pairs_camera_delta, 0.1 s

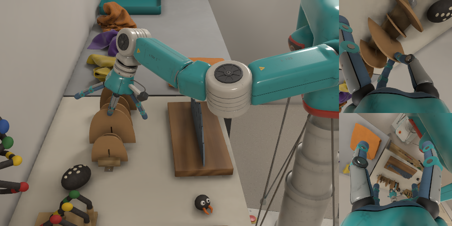R 291 -413 1097, -1 84 54, -18 53 -83, 126, tips 0 -73 123, 72 0 123, 0 72 123, -72 0 123. L -163 -8 1044, -35 79 50, 2 54 -84, 1, tips 0 6 124, 96 0 108, 0 -9 125, -96 0 108. Camera 682, 1 -84 -54

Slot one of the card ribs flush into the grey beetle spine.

R: position x=+0 y=+0 z=+0 rotation rx=+0.0 ry=+0.0 rz=+0.1 | L: position x=+7 y=-24 z=-15 grip=-1 thumb thumb_x=+0 thumb_y=-16 thumb_z=-13 index index_x=-5 index_y=+0 index_z=+3 middle middle_x=+0 middle_y=+24 middle_z=-19 ring ring_x=+5 ring_y=+0 ring_z=+3
